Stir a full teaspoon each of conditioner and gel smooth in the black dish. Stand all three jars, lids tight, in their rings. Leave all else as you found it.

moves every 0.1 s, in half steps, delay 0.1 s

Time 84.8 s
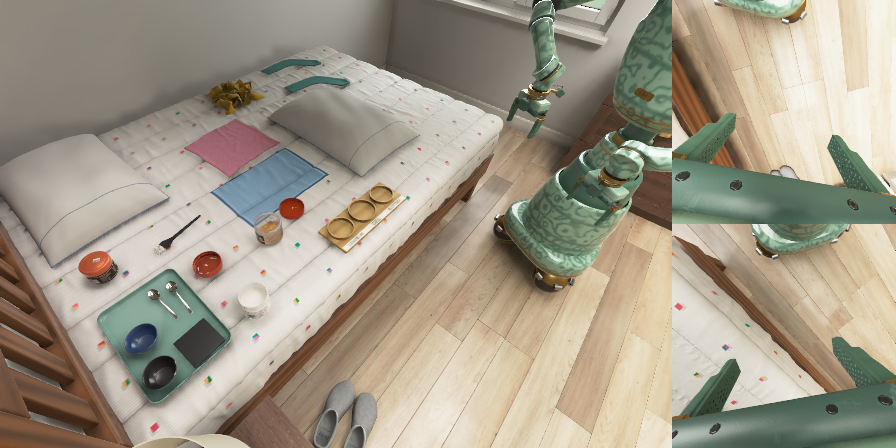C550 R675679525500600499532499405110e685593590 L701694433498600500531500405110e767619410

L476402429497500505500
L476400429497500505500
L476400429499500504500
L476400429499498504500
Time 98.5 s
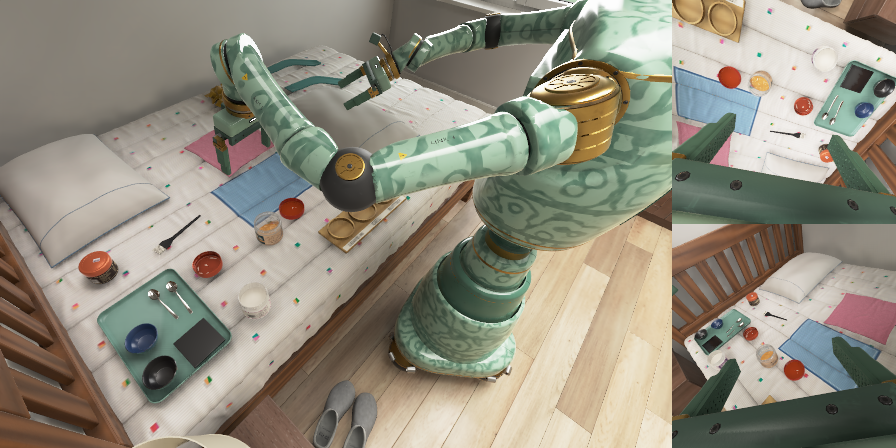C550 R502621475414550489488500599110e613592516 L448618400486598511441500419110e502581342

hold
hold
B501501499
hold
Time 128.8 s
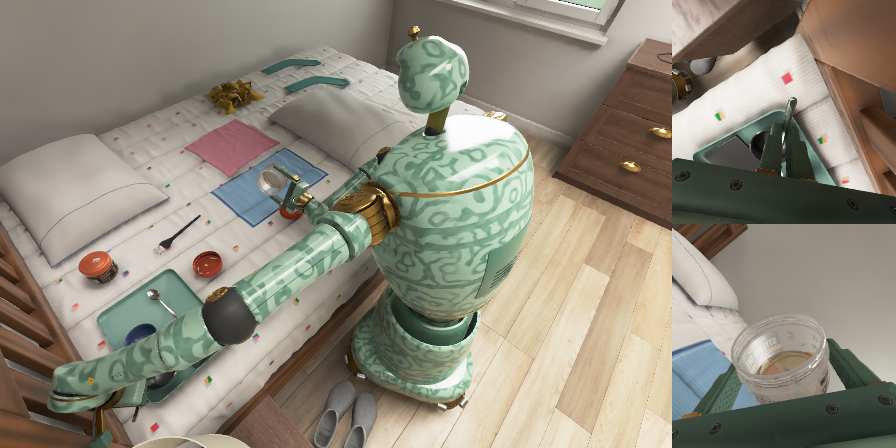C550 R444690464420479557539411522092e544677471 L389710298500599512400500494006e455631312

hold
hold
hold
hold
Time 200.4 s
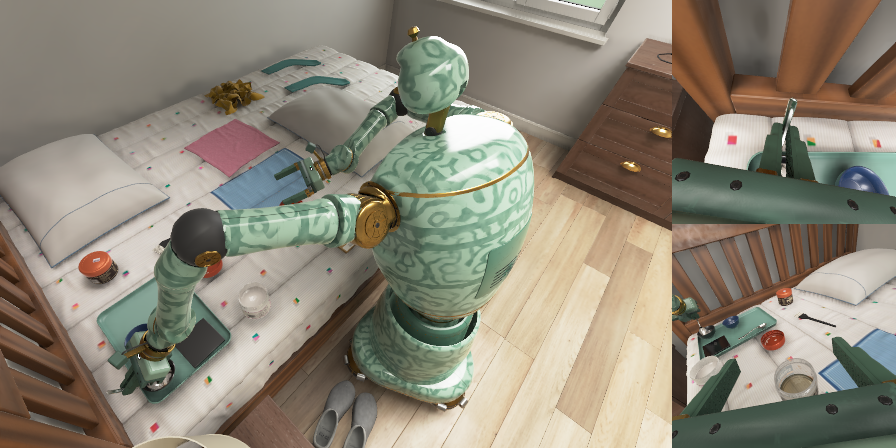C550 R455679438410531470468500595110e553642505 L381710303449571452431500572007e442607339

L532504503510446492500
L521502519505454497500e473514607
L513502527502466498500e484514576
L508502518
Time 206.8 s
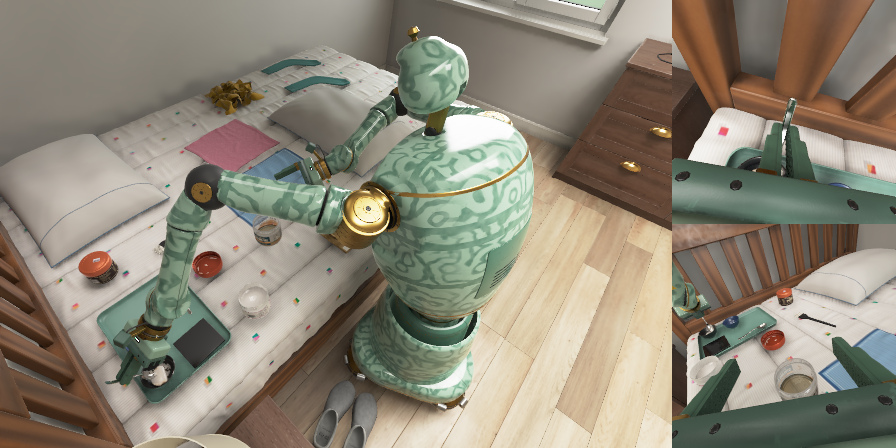C550 R455679438410531469468500595110e553642505 L377709307451564441423500564007e434617372

L520500484
L507466495495498505500
R502500500 L500454502485498513500
L499472504e503490515
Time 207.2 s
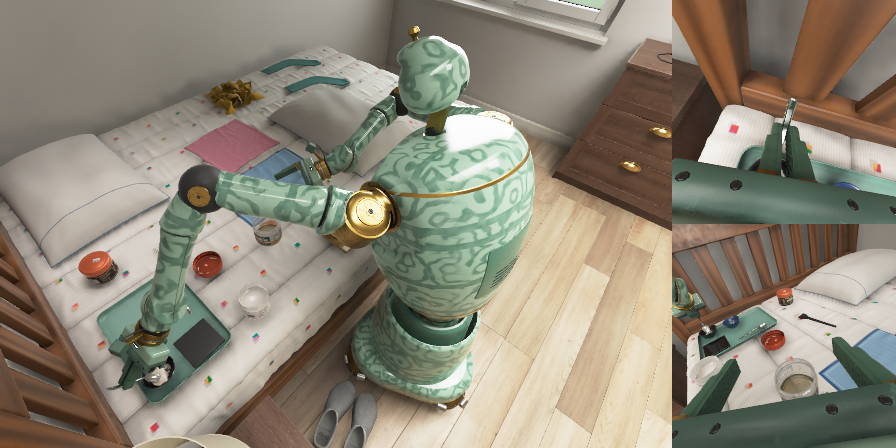C550 R455679438410531469468500595110e553642505 L379706306452566442423500563007e435612368

L500492498
hold
hold
hold
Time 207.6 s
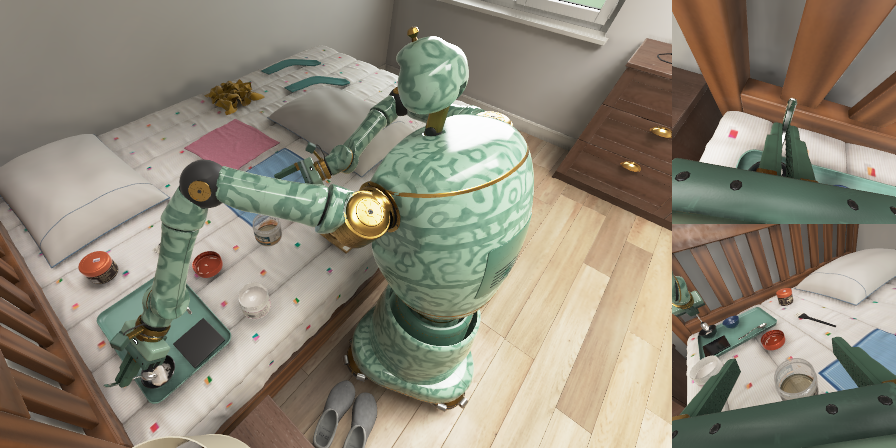C550 R455679438410531469468500595110e553642505 L379704306451563440422500563007e436611370

L492492498488500510500e497512505
L489486496478498518500e495518503
L494496499483498515500e495516493
L502508500492498507500e497510485
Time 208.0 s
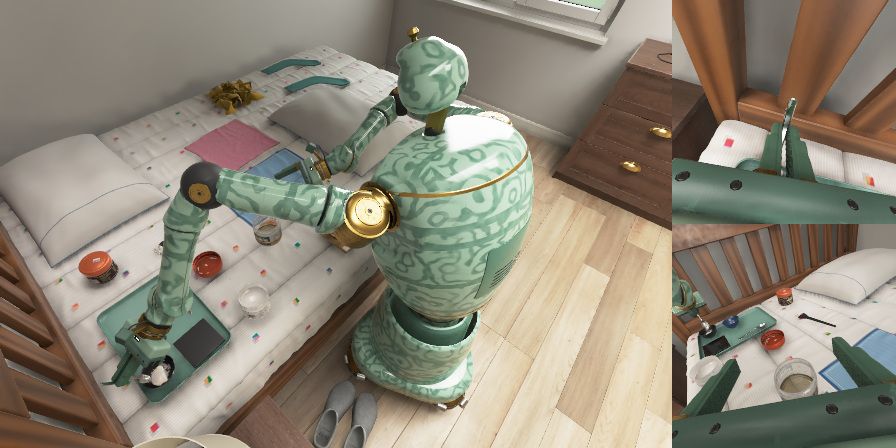C550 R455679438410531469468500595110e553642505 L377703305447552433422500562007e435613370

L506514501e498508483
L505516503500498500500e499506487
L508516502502498498500e499504485
L506518499510498494500e501496476
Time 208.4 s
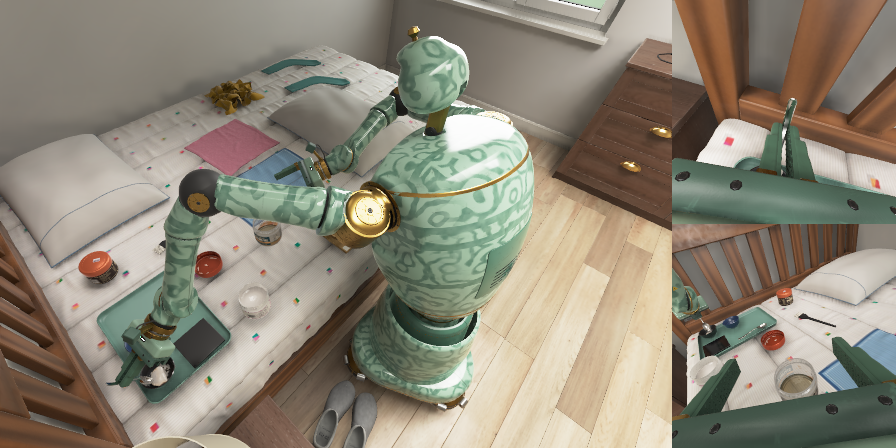C550 R455679438410531469468500595110e553642505 L378706306448552432421500561007e435615367

L507524495527498479500
L510524492539498470500
L510490494519500486500
L507456495490500508500
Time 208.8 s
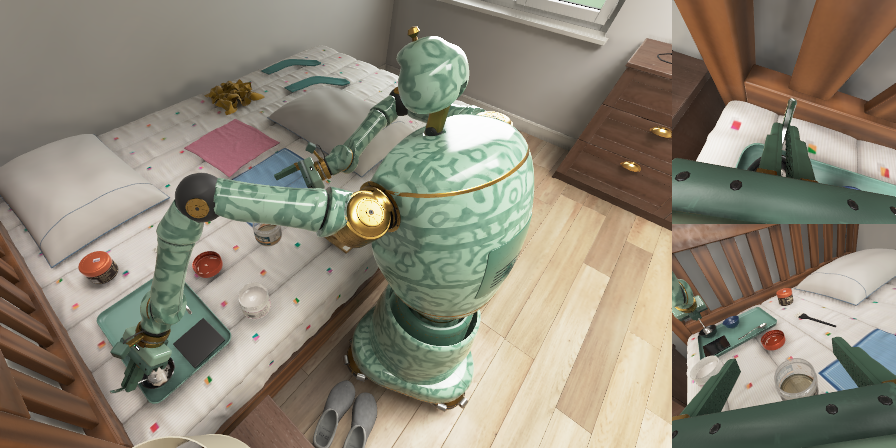C550 R455680438410531469468500595110e553642505 L380709305457570443420500560007e436611362

L511452488473498521500
L512470484468496524500
L508492491478498516500
L504508499
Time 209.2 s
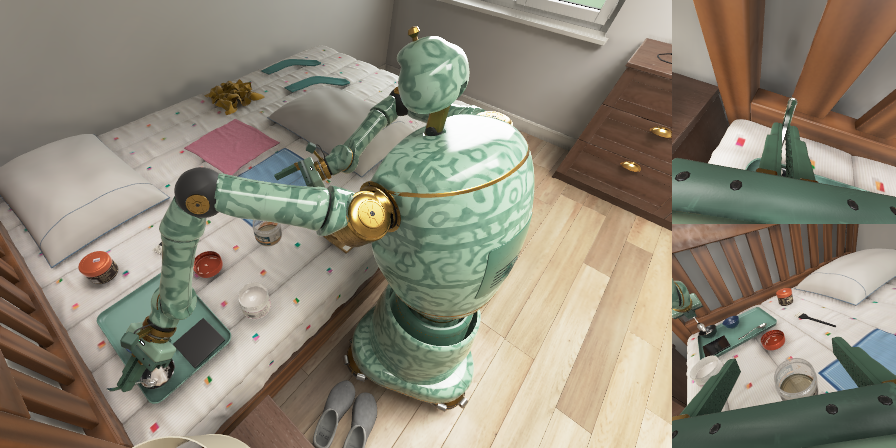C550 R455679438410531470468500595110e553642505 L382703303450553432419500559006e436609362

L503514505500498502500
L503518505
L501518504505498495500
L497518503512498490500
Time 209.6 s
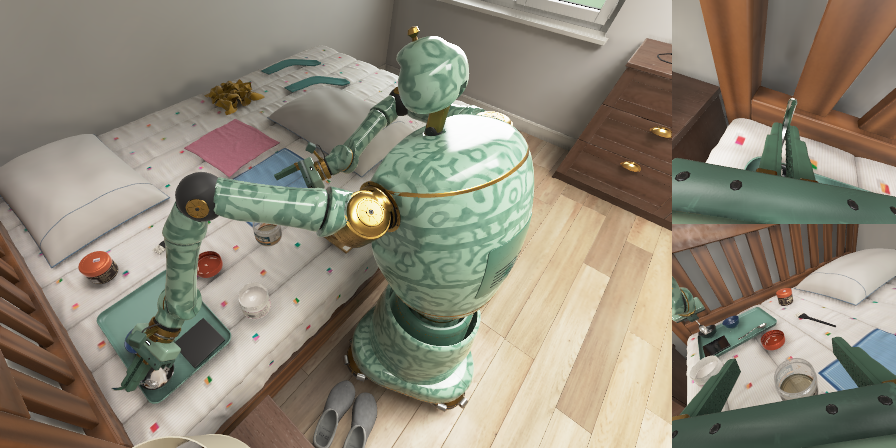C550 R455679438410531469468500595110e553642505 L382706304450552431419500558007e435613363

L491522504527498481500
L489522506537498473500
L495492503524498485500
L509462498502500502500
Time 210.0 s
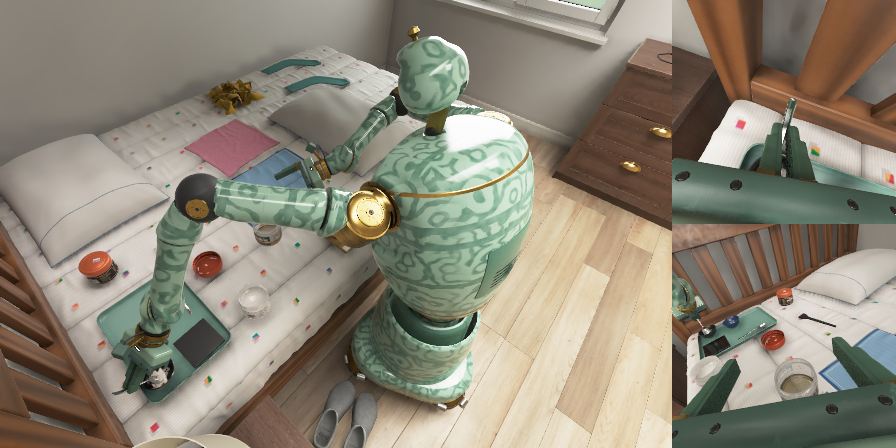C550 R455679438410531469468500595110e553642505 L380710304460571441418501557007e435613362

L526462485488498510500
L529480480485498511500
L519500486490498506500
L505512497
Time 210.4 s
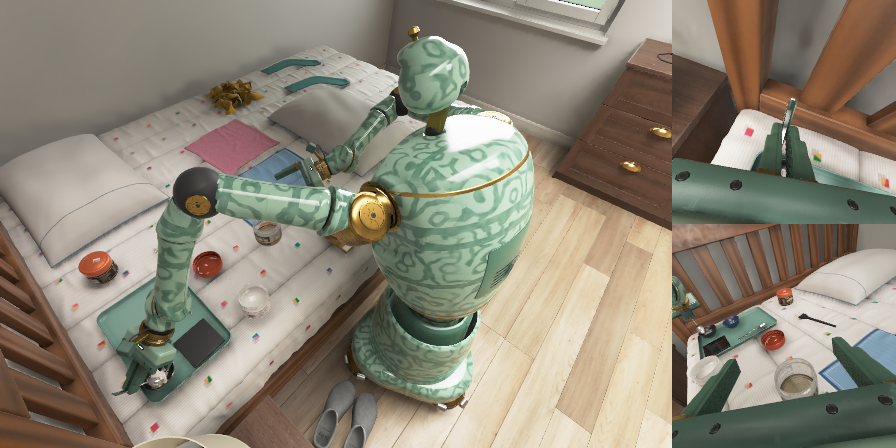C550 R455679438410531469468500595110e553642505 L385704302457564437417499556007e437606359

L498516502500498498500
L495518503502498498500
L493516505504498499500
L492514507505498497500
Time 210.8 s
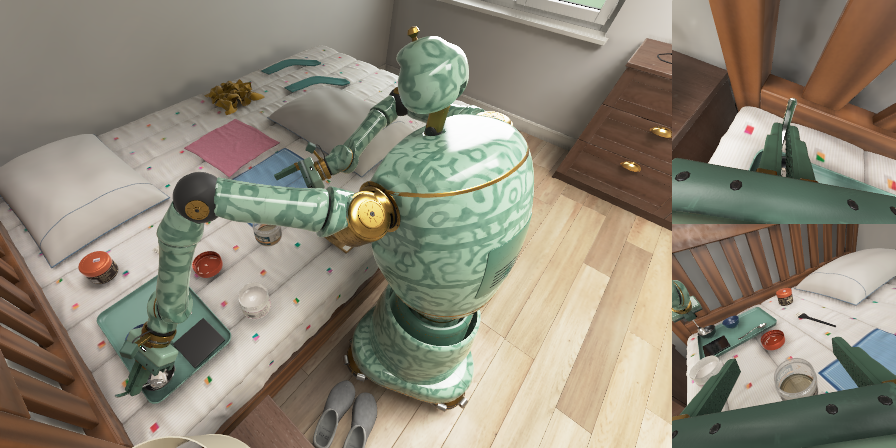C550 R455679438410531470468500595110e553642505 L384709302459565436416500554007e436610359

L483512511510498494500
L479508514514498491500e495508513
L490488506512500492500e506484493
L511470496509500496500e512464484
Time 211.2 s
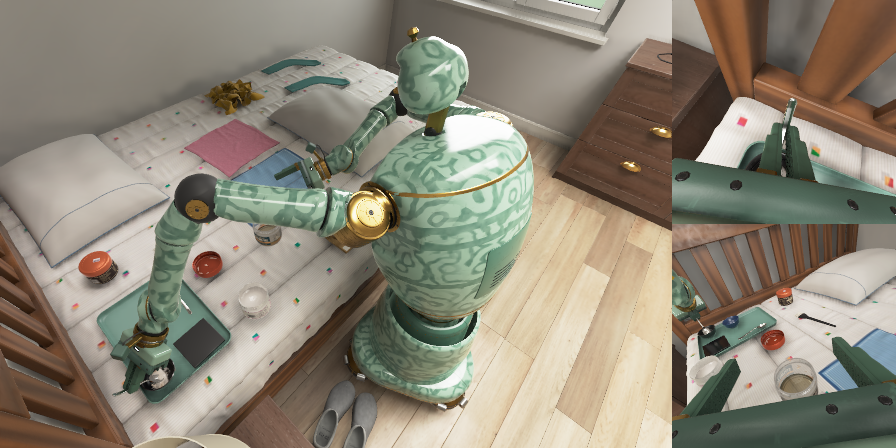C550 R455680438410531469468500595110e553642505 L381710304463572441415500553007e436611361

L531474490507498495500
L539494490507498495500
L526510491
L509514496502498498500
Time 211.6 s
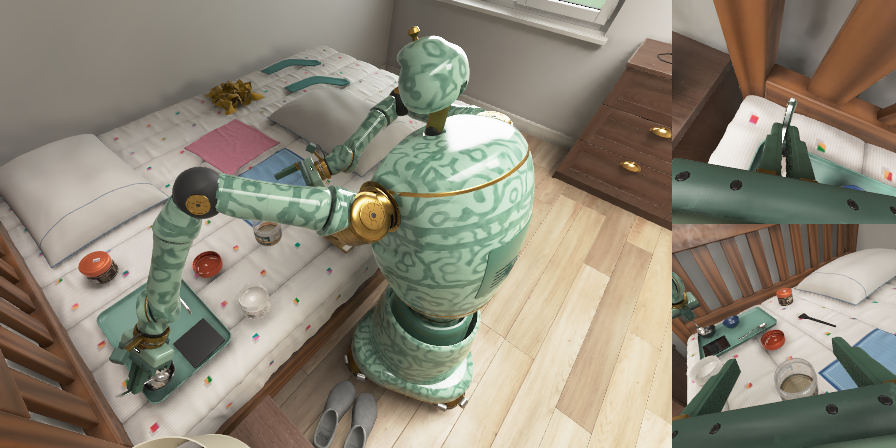C550 R455680438410531469468500595110e553642505 L387707303465575444415500553007e438606358

L498516500500498500500
L492516500500498500500
L488514499500498500500
L485510503498498502500
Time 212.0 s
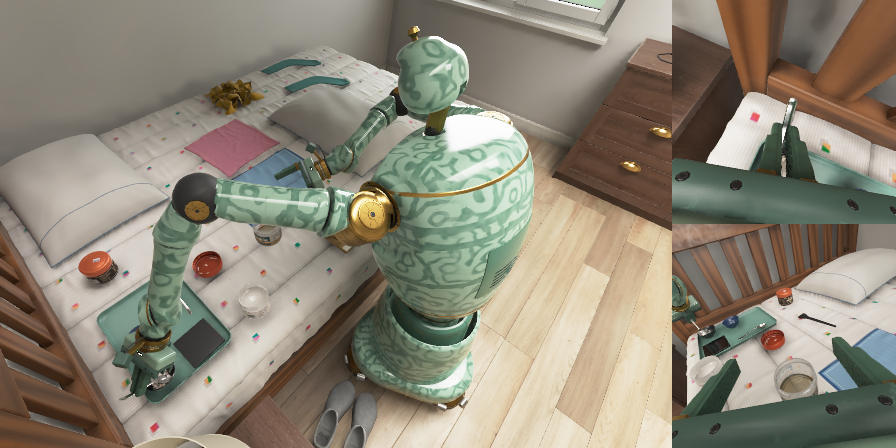C550 R455679438410531470468500595110e553642505 L386711302466576444414500551007e437609358

L477500509490498506500
L475488513488498508500
L488476510498498502500
L509470504510498494500
